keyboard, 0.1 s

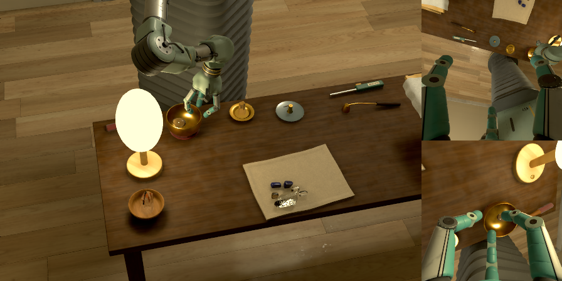R -23 1396 1333, -24 96 -13, -83 -14 54, 40, tips 0 -28 147, 24 14 146, -25 14 146. L 311 925 1493, 0 100 0, -54 0 -84, 142, tips 0 82 147, 71 -41 147, -71 -41 147. Camera 2244, 1 76 65, 100 -1 0

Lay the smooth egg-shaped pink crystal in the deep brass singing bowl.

R> d10 r8 s6
